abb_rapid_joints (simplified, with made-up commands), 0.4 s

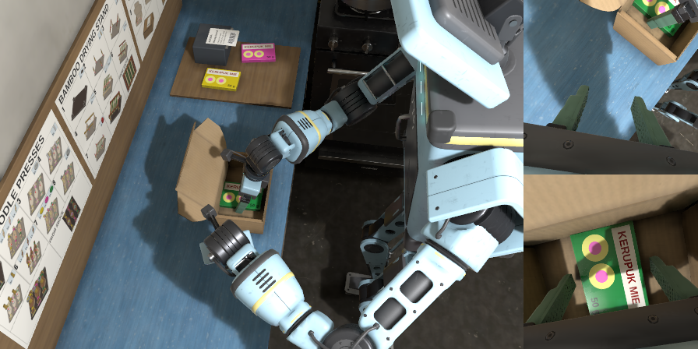R joints 40 -2 -48 76 10 -89 47, 479 4 827, 30 0 -95, 0 -100 0, 98. L joints 54 47 -53 98 74 -78 -26, 473 236 935, 13 -34 -93, -91 -42 3, 56. Torso joints 520. Base. Camera 300 745 2048, 9 -55 -83, -99 -14 -1
T_ROB_R: MoveAbsJ [40.3,-2.4,-48.0,76.0,10.3,-88.7,46.6], v10, fine, tool0;
T_ROB_R: g_MoveTo 97.6;
T_ROB_L: MoveAbsJ [53.9,47.4,-52.7,97.7,73.8,-77.9,-26.1], v10, fine, tool0;
T_ROB_L: g_MoveTo 56.4;
Set_torso [520.0];
Set_base [0.0,0.0,0.0];

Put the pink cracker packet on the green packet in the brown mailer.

T_ROB_R: MoveAbsJ [42.5,3.5,-43.2,94.8,15.4,-105.6,45.1], v300, fine, tool0;
T_ROB_L: MoveAbsJ [54.0,47.4,-52.6,97.8,73.7,-78.0,-26.0], v10, fine, tool0;
Set_base [-0.2,0.0,0.0];
